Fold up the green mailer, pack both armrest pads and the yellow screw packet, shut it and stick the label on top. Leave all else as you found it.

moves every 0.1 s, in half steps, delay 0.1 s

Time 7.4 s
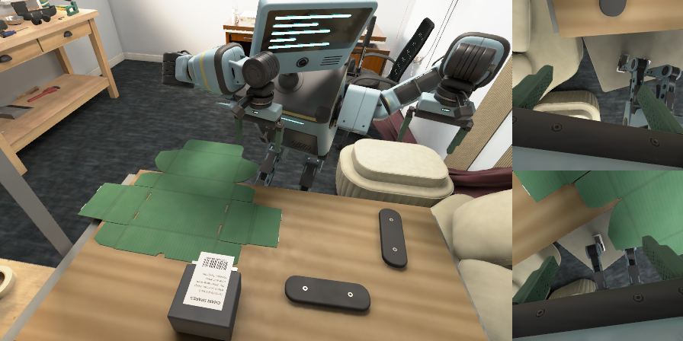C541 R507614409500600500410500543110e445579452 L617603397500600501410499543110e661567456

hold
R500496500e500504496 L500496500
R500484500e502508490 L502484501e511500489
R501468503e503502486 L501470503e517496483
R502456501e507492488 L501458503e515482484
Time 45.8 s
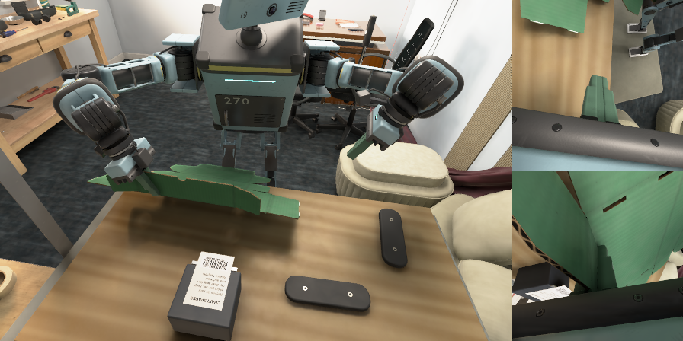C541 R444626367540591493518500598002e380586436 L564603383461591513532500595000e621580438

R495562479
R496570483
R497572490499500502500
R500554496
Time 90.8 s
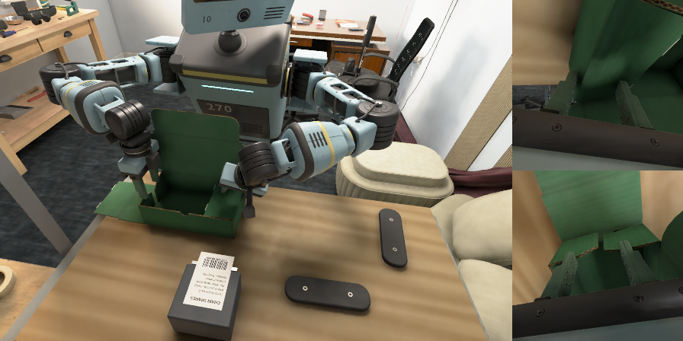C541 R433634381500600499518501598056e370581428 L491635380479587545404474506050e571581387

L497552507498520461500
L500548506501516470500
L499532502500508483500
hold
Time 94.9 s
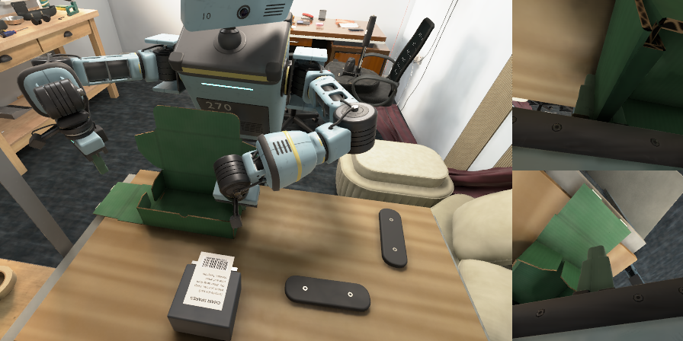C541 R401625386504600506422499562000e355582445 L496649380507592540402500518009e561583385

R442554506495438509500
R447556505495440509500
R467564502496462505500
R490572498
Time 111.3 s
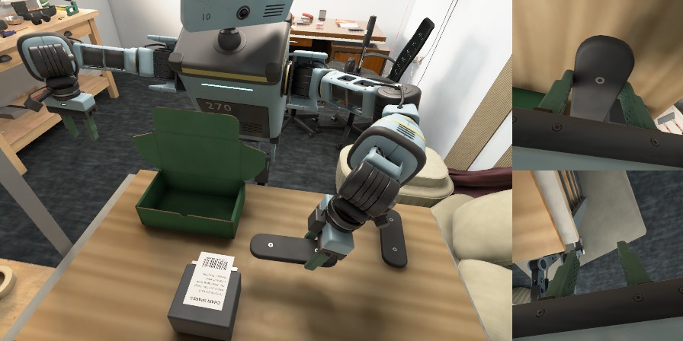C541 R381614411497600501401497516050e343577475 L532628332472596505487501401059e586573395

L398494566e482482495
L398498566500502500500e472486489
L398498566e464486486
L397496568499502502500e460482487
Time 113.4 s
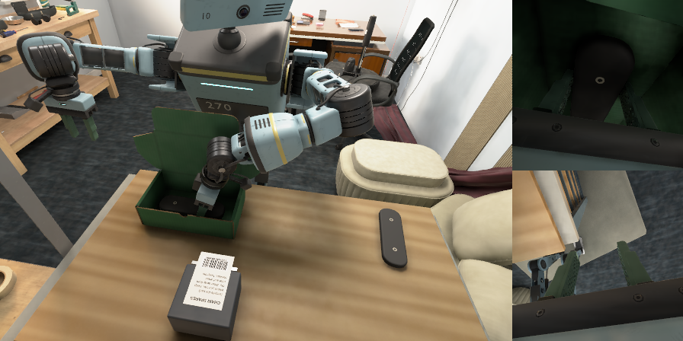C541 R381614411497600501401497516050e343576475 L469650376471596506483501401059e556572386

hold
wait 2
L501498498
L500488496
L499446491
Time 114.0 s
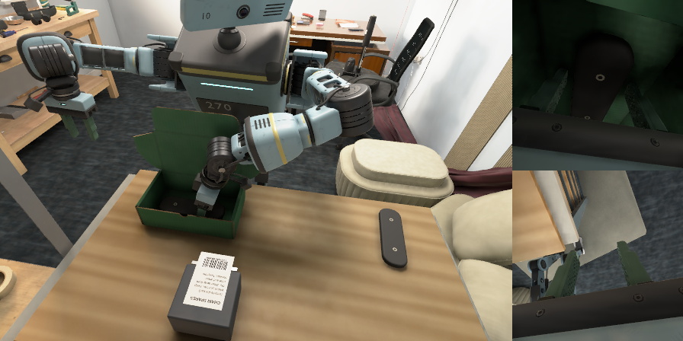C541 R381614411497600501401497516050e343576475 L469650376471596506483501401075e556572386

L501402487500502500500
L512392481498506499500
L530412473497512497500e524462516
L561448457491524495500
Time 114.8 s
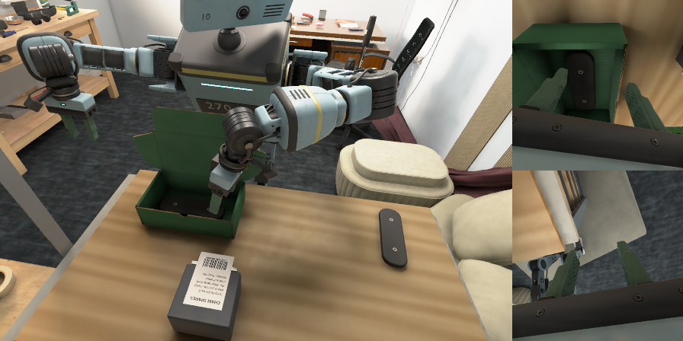C541 R381614411497600501401497516050e343577475 L488626363477597505458495409075e570565391

L621500474485544490500e580506533
L623502485485544490500e582512538
L625500492485544490500e585510547
L628500495485544490500
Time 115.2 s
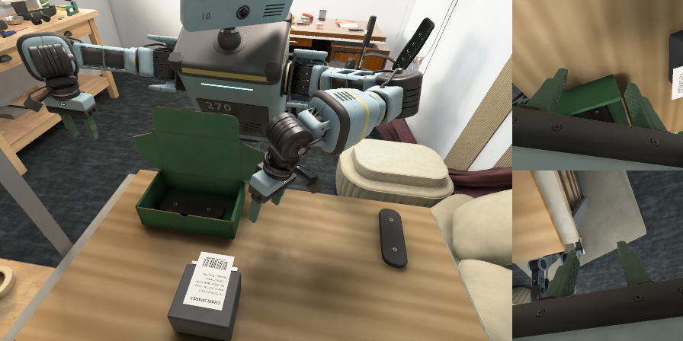C541 R381614411497600501401497516050e343576475 L514626356484599499430489429075e587567397

L625498497485544490500
L627500497483546489500
L626500495485544490500e569522565
L625500497485544488500
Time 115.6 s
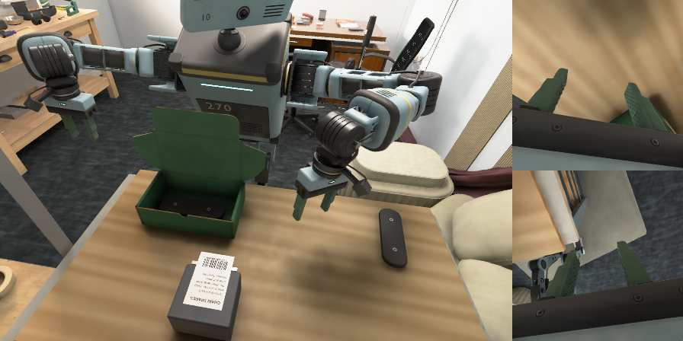C541 R381614411497600501401497516050e343577475 L542626356490599491410487459075e606572410

L623504502485544488500
L620512516486540491500
L617520530488538491500
L616526538486538491500
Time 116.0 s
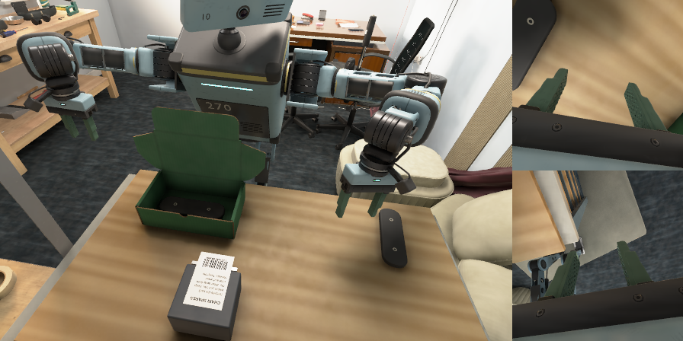C541 R381614411497600501401497516050e343577475 L568627357492598483401490491075e620579427

L613528541486536491500
L611530545488536491500
L604528542490534492500e518548588
L565518525494522493500e508534552
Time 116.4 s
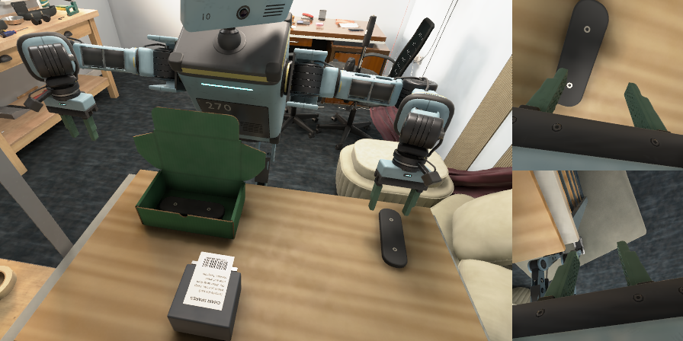C541 R381614411497600501401497516050e343577475 L593633366492597475402496520075e629591449

L521506508
hold
hold
L493544497500500500507
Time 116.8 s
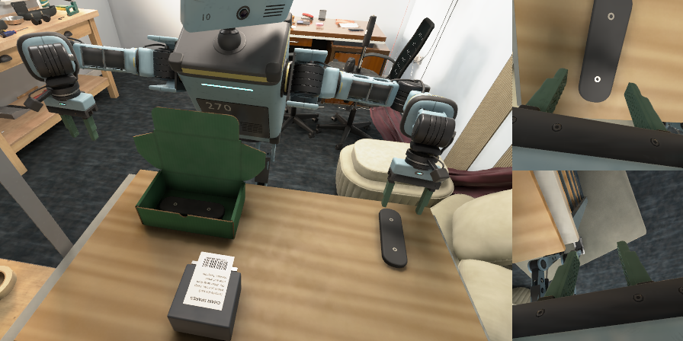C541 R381614411497600501401497516050e343577475 L601635369491596473404500529075e630595456

L488584498
L491578496
L495548496
L497524497
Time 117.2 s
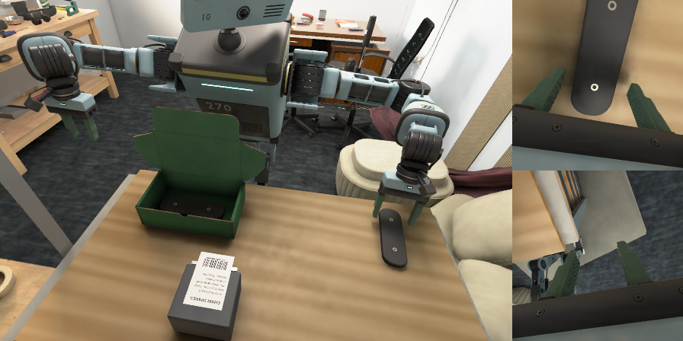C541 R381614411497600501401497516050e343577475 L599648368491596474404499529082e630595455

hold
hold
hold
L500500500500500500469
hold
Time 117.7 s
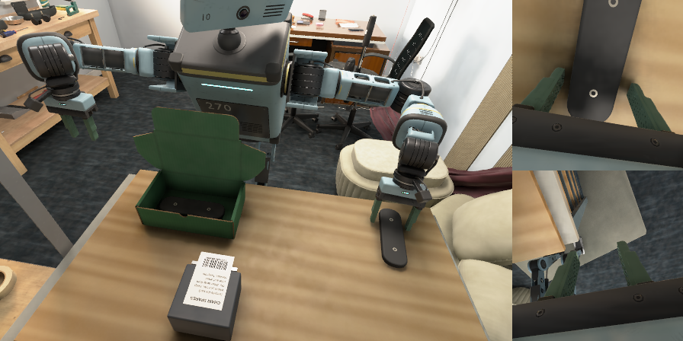C541 R381614411497600501401497516050e343577475 L599651368491596473404499529082e630595455

hold
L500500500
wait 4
L500496500
L500488500
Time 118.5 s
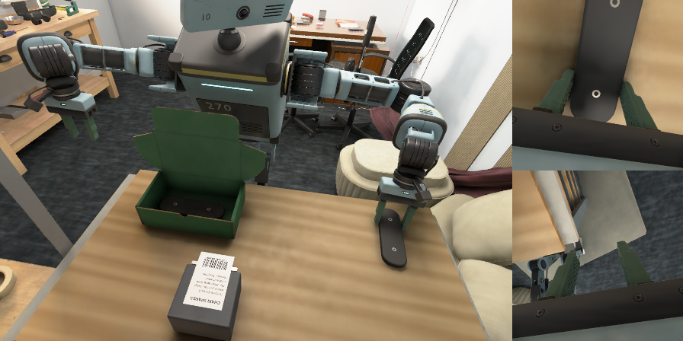C541 R381614411497600501401497516050e343577475 L599651368491596473404500529060e630595455

L485466494500504500500
L459440484500512500500
L432430472500520500500
L408438465500526500500
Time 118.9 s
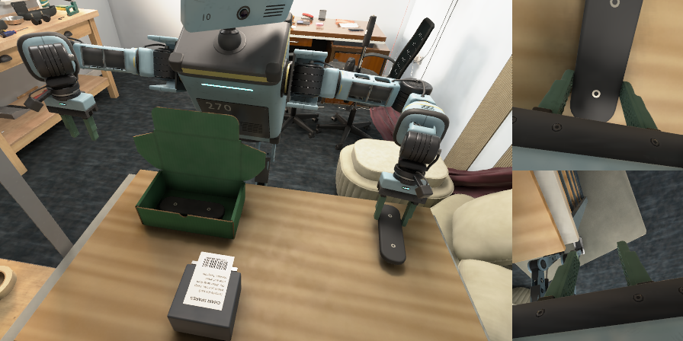C541 R381614411497600501401496516050e343577475 L595644367490596474406500533060e629593452

L395446460499528502500
L392450459499530502500e467454417
L391456465499532502500e463448424
L388464474499534502500
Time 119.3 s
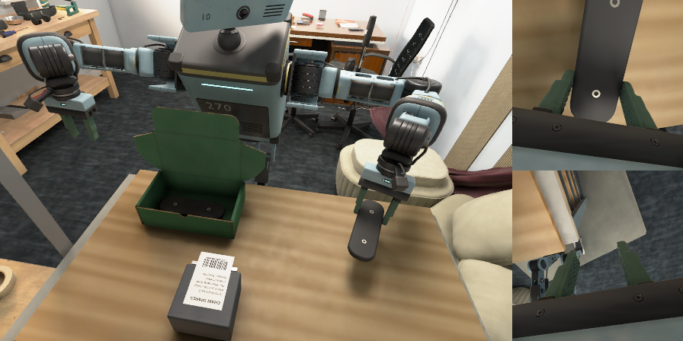C541 R381614411497600501401496516050e343576475 L574632358485596477414499552060e624585435

L384476485499534502500
L377490496499538502500
L377498502499538502500e446470434
L376500504499538502500e443470437
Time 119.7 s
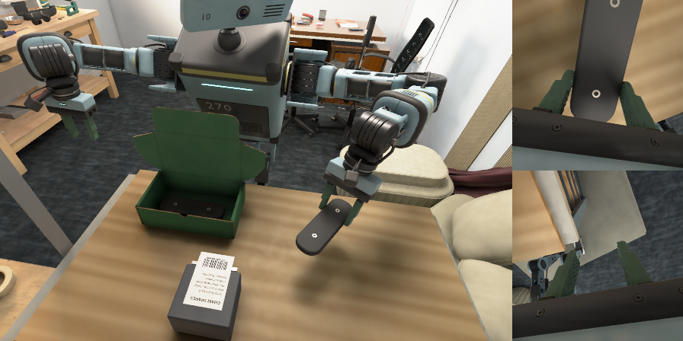C541 R381614411497600501401496516050e343577475 L549626355479596482431499573060e614576419

L376498506499540502500e436476437
L377500509499540502500e426482435
L377500509499538502500e419488437
L376498506499538502500e413488441
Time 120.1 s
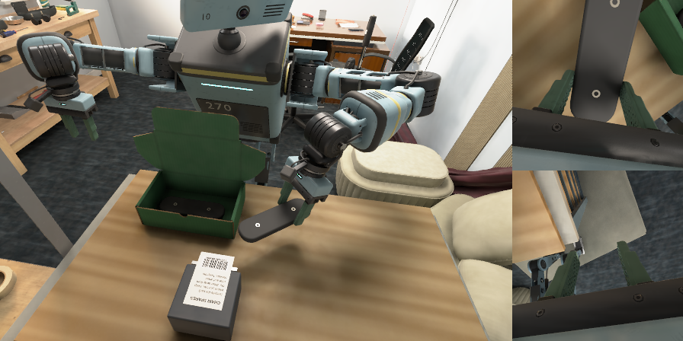C541 R381614411497600501401496516050e343576475 L522627356474596489456499590060e600570405

L378500516499540502500e413494448
L382498528499540502500e416492457
L387498543499538502500e417496464
L389498554499538502500e417494470
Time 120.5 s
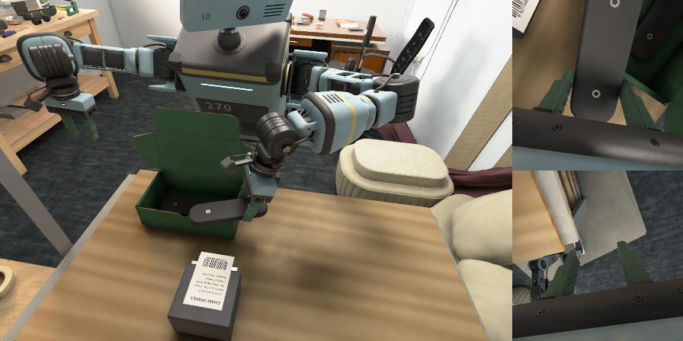C541 R381614411497600501401496516050e343576475 L496627360472596497484499599060e581568394

L399506558501536503500
L409512553501532503500
L433542545500524500500
L466578532500512500500e466530487
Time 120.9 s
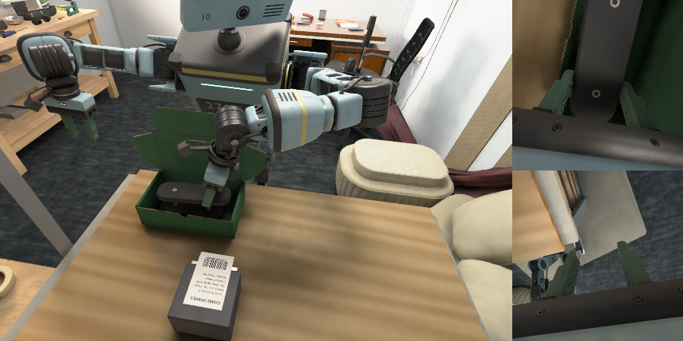C541 R381614411497600501401496516050e343577475 L473628371471596505512498599060e563569388

L488588519499504502500
L499570508
L502540501
hold
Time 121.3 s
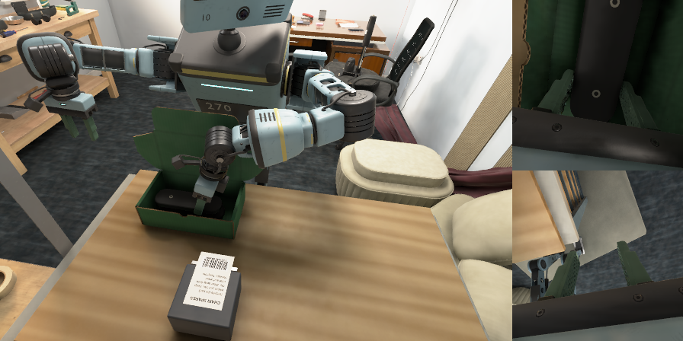C541 R381614411497600501401497516050e343577475 L469644376471596506517499598060e558576385

L500502500
hold
hold
L500500500500500500515
hold
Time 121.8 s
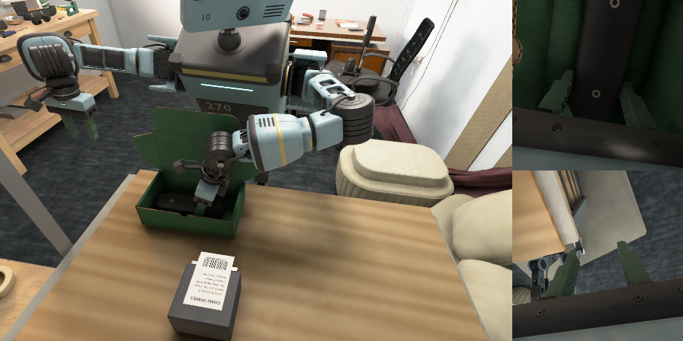C541 R381614411497600501401497516050e343577475 L469646376471596506517499599060e558577385

hold
hold
L503498499
L501494496
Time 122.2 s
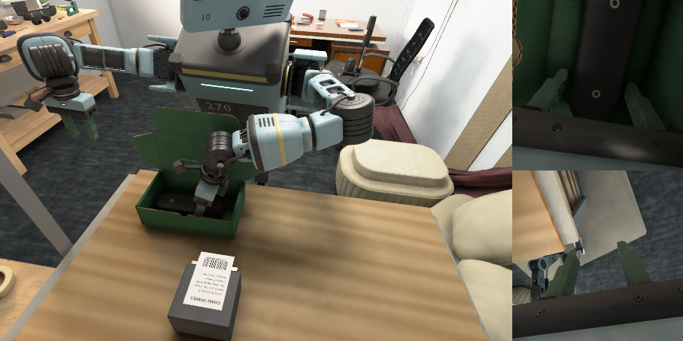C541 R381614411497600501401497516050e343577475 L469646376471596506517499599075e558577385

L501466492
L500422489e503462508
L508404479500496500500e513454511
L524420466499488502500e525460514
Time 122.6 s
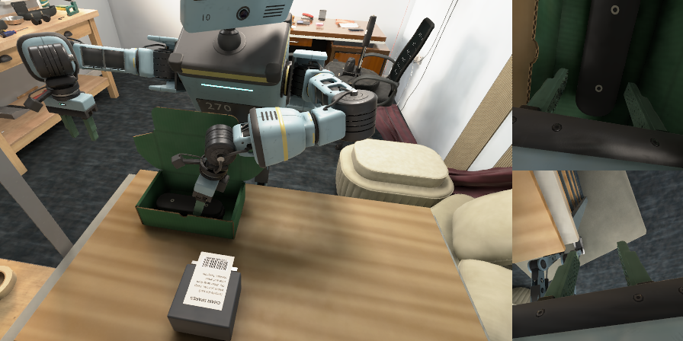C541 R381614411497600501401497516050e343577475 L469638374471596506517499599075e559573386

L548450452496478505500
L573476438493466506500
L588494431493460508500
L596500428493456508500e580506526
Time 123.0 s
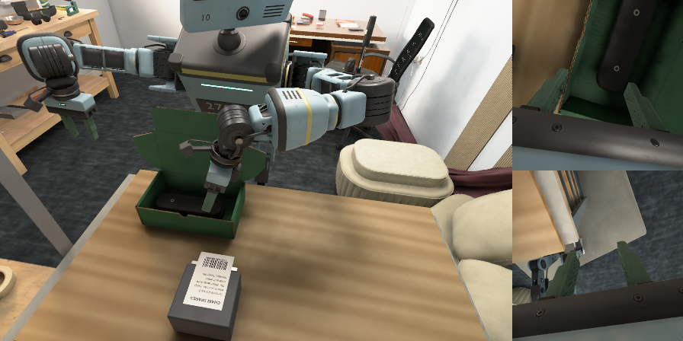C541 R381614411497600501401497516050e343577475 L479626365468595498501502600075e569568389

L595500429491456507500e570500529
L595500429491456507500e569502533
L597502430491458507500e558510528
L597500430492458505500e553512529
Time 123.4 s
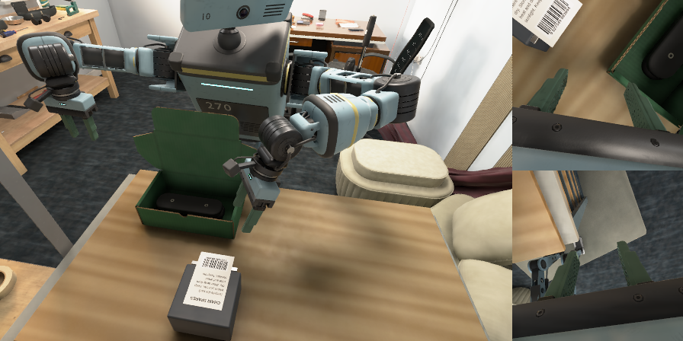C541 R381614411497600501401497516050e343577475 L500626349465592481468507594075e586569396

L597498430493456508500e547508529
L598500428493456508500
L598502428491456507500
L597510432491458507500
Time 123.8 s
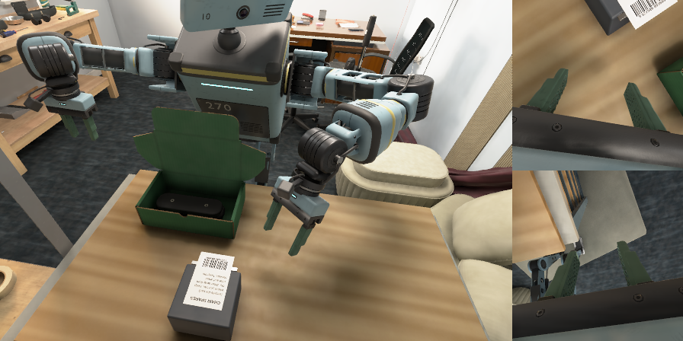C541 R381614411497600501401497516050e343576475 L521625333469588465439509578075e596571402

L598514433491458507500e522512515
L598518433491456507500
L596516434491456507500
L598520435493458506500
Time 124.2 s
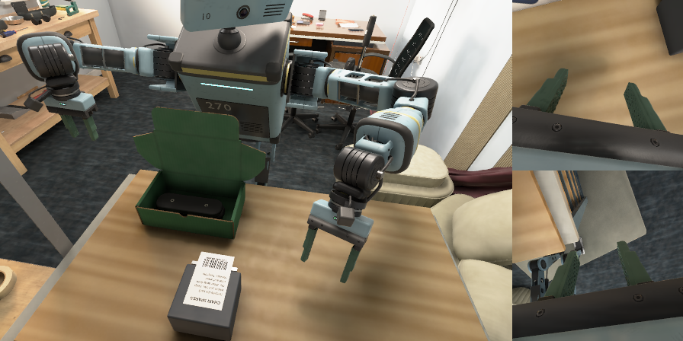C541 R381614411497600501401497516050e343576475 L542628318478584451416510554075e602575405

L600518433491458507500e501512498
L598518435491458507500e493510491
L598518435491456507500e488514487
L598520435491456507500e480516480
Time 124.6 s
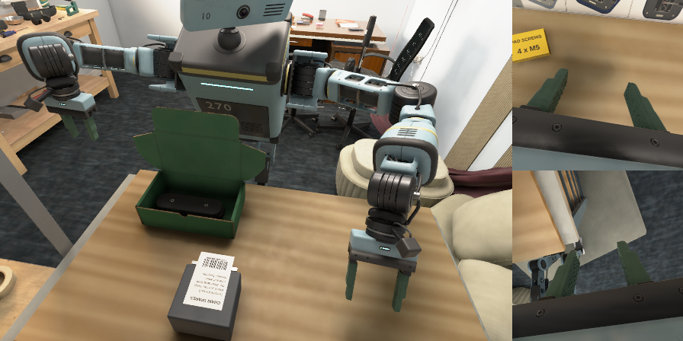C541 R381614411497600501401497516050e343576475 L564632304491580441403507524075e602578405

L600520435491456507500e471520474
L599520437493458508500e462526466
L574514453493468506500e466522472
L534508479e480506484
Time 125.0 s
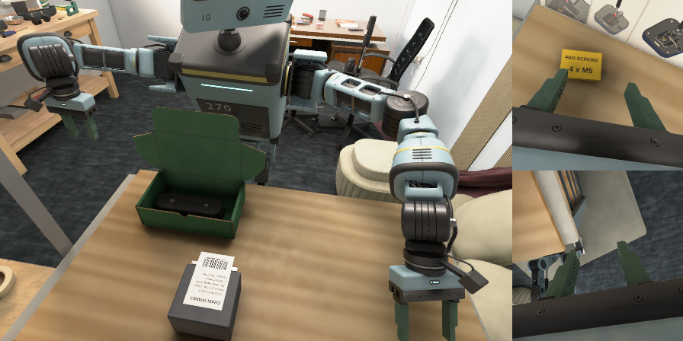C541 R381614411497600501401497516050e343577475 L586636290507576436400501491075e596583399

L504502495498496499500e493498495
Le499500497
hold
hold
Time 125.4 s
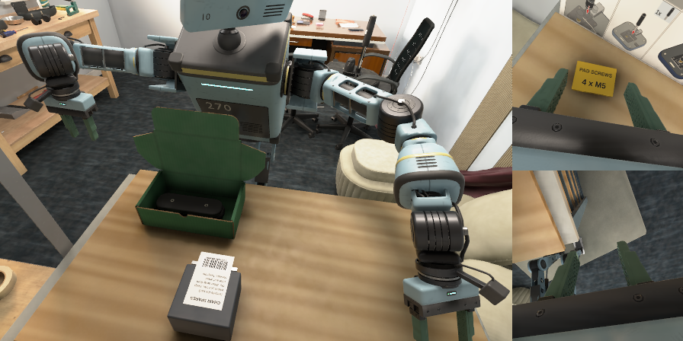C541 R381614411497600501401497516050e343577475 L590637287511575435401501484075e593584398

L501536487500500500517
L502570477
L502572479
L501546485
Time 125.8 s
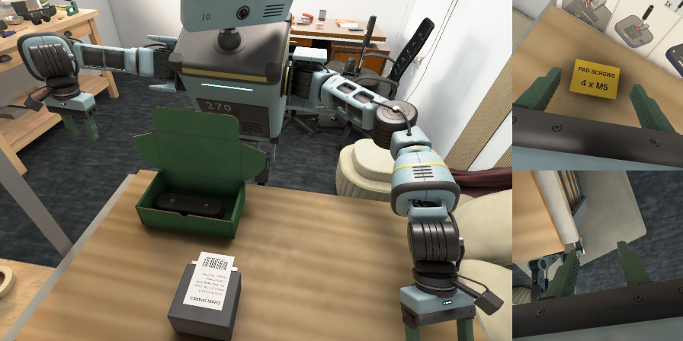C541 R381614412497600501401497516050e343577475 L590645284511575435401501484092e589589395

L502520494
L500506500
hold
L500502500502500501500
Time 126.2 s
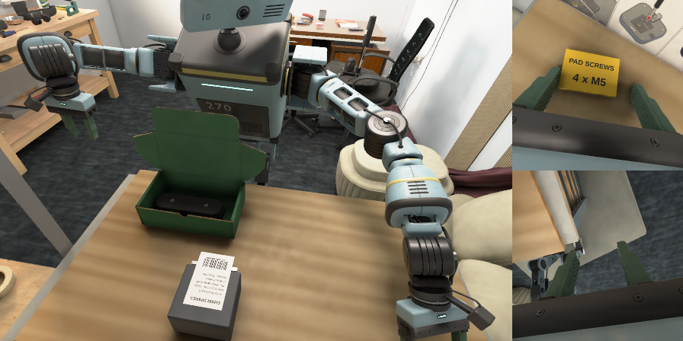C541 R381614412497600501401497516050e343577475 L591650282511575435401500484092e586593393

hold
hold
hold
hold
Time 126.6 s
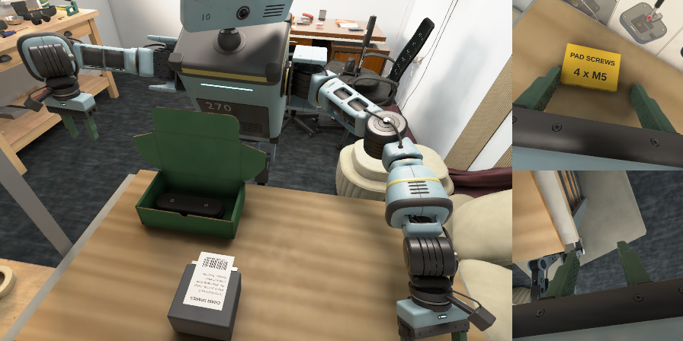C541 R381614411497600501401497516050e343577475 L591650282511575435401500484092e586593393

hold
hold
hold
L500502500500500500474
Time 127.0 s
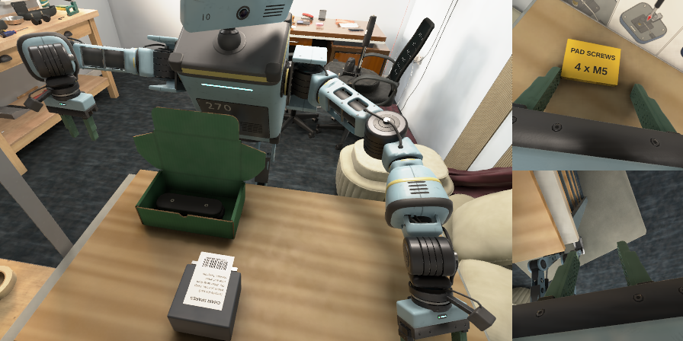C541 R381614411497600501401497516050e343577475 L591650282511575435401500484091e586593393

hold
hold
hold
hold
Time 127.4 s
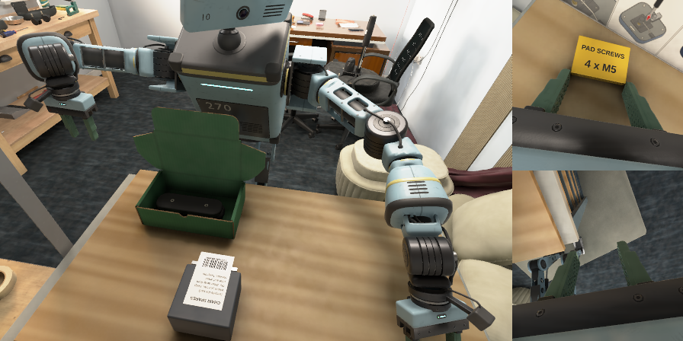C541 R381614411497600501401497516050e343577475 L590650282511575435401500484069e586593393

hold
L503502499500500500496
L503498499
L501490498
L484468509500506500500
L458442527500518500500e546452526
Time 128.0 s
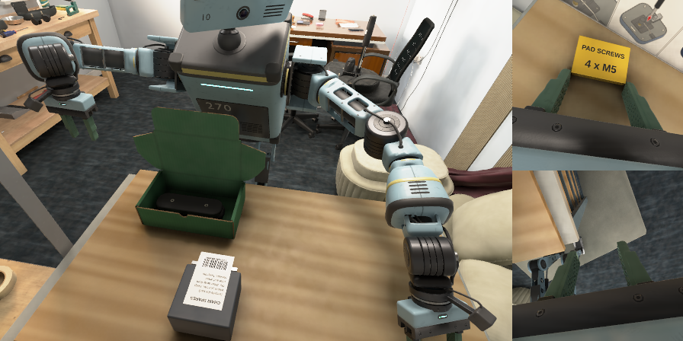C541 R381614411497600501401497516050e343577475 L591650282511575435401500484068e586593393

L431440546500530500500e559448537
L408454561500540500500e560464544
L396466570500546500500e553476542
L394468571499548502500e542482535
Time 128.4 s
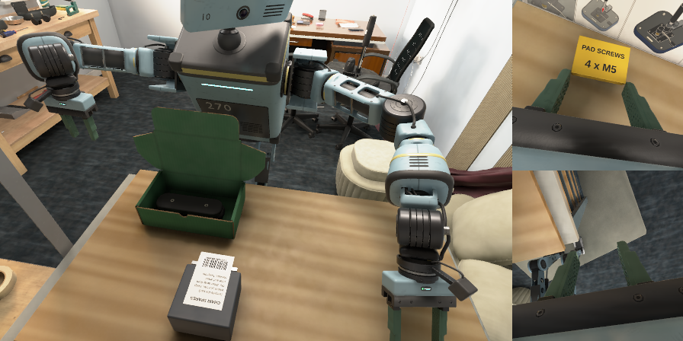C541 R381614411497600501401497516050e343577475 L577639292498575434400501504068e597583401

L391468572499548502500
L392474574502548501500
L395468573502546501500
Re500502500 L394470575502546501500e509490510
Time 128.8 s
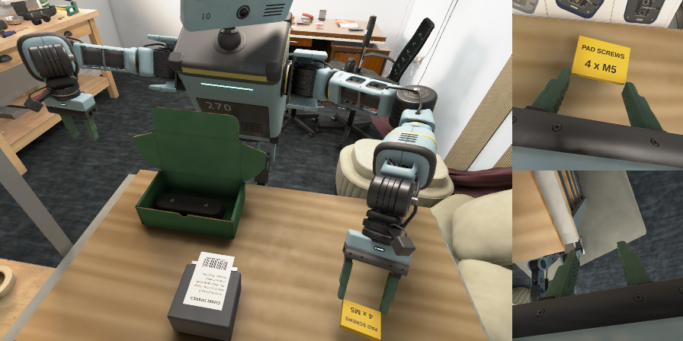C541 R381614411497600501401497516050e343576475 L554632308475575439408500538068e605581407

L394472575499548502500e502486505
L392474576499548502500
L391480578502548501500
L393490579502548501500
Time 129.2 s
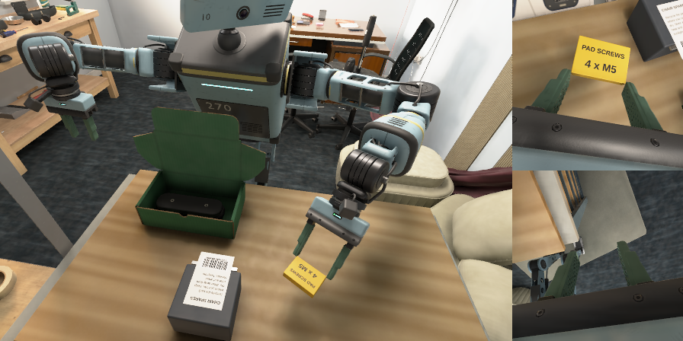C541 R381614411497600501401497516050e343577475 L531626324455575451426500567068e606578409

L392496581499548502500e479498481
L394498582499548502500e474496477
L397498580502548501500e465500469
L397500580502546501500e459500467
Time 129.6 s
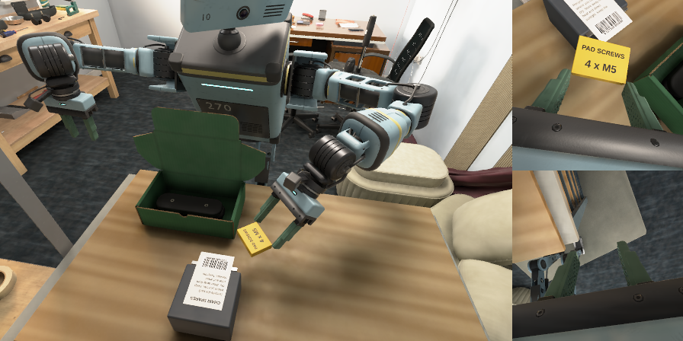C541 R381614411497600501401497516050e343577475 L508625342440575470455499589068e601578405

L397500580499546502500
L398500581499546502500
L401500580502546501500
L404506579502546501500e431508461
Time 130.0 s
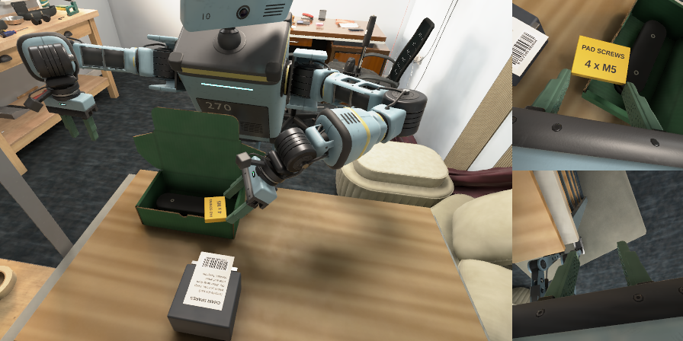C541 R381614411497600501401496516050e343576475 L486625360434574493489499599068e591579397

L425528568499536502500e442510472
L454560553500522500500
L477568532499512502500
L495568513
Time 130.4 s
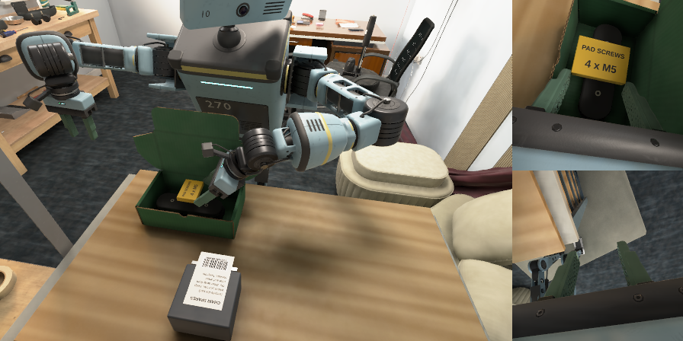C541 R381613411497600500401497516050e343575475 L469630374434574511515499599068e579582390

L500536500
L500516500
L500502500
hold
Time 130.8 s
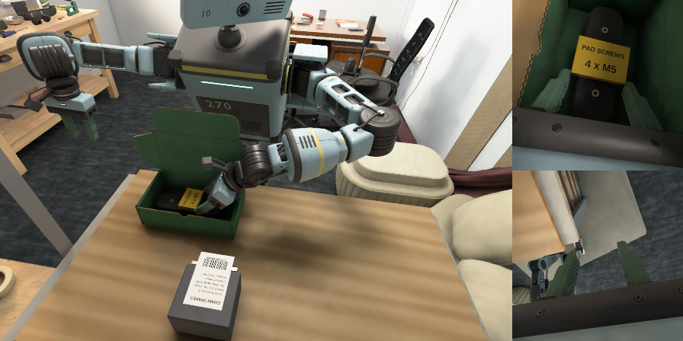C541 R381614411497600501401497516050e343575475 L468640376434574513518499598068e578588390

hold
hold
R528504483501524496500 L500500500500500500517
R557508464504550491500
R568512455506558490500 L500498496
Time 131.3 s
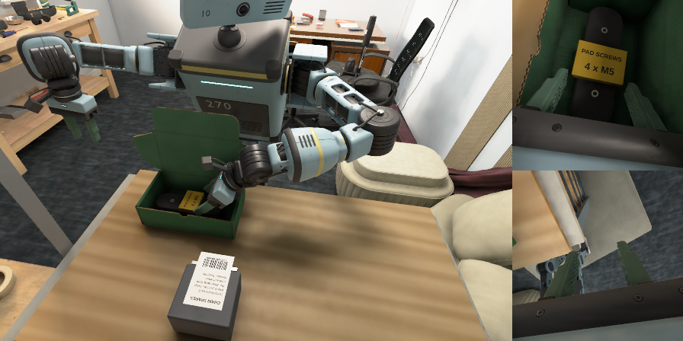C541 R385614409499600502404498528050e343575473 L468640376434574513518499598082e578588390

R568512455506558490500 L498490493
R566510457505560491500e523488445 L500448489
R565508458505560491500e526484448 L509408482
R566508457504558491500 L537406471501500503500
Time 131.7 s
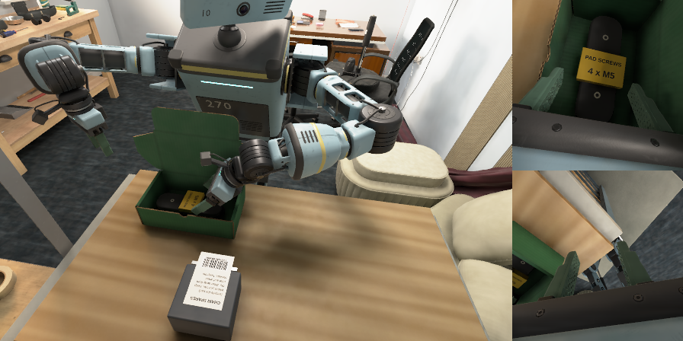C541 R400616399508600505426502567050e349573459 L468632374434574512518499598085e578586390

R568510457504558489500 L567426464502500505500
R568510455504560489500 L590436455502500507500e564490533
R567510455504560491500 L602446458502500507500
R564510456504558491500 L604452469502500507500
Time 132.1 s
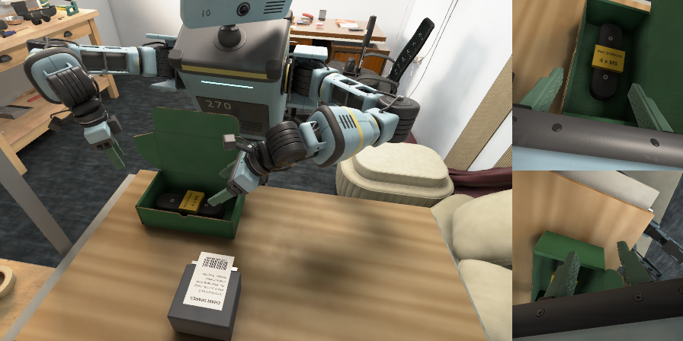C541 R415619390517598503463504593050e355571448 L484616366431571513517499598085e587581394

R567510455506560490500 L607462483503500510500
R567508455504560489500e535494460 L609474507501500513500
R561508457504554491500e533490465 L609488533502500516500e586514578
R538504474502534494500 L607494551502500516500
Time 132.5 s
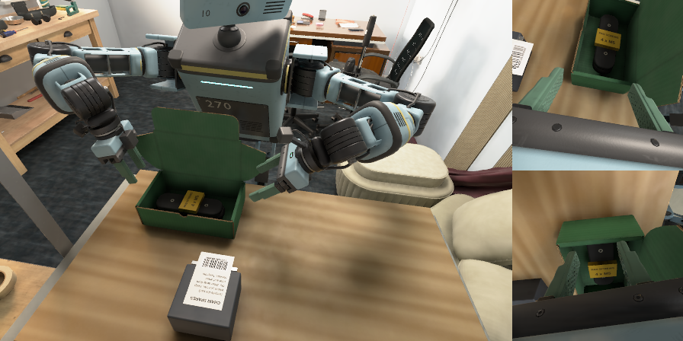C541 R429621380525597498507501600050e362570439 L507609365425565514517499598085e603584405

L595494560502500516500
L562496579503500514500
L531496599504502512500
L506496614503502510500
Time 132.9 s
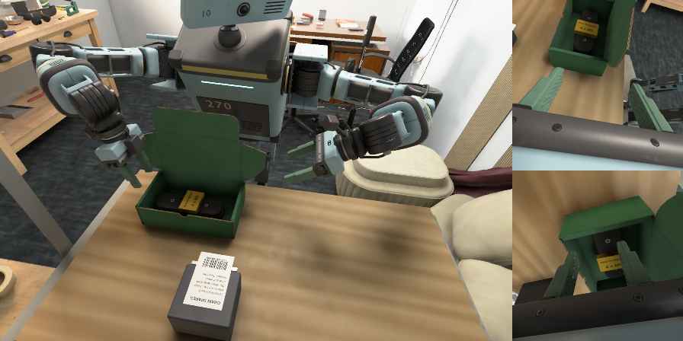C541 R432621378526597496517500599050e365570436 L524607380418555515517499599085e620587426

L493498613503500510500
L492498572
L495500524
hold
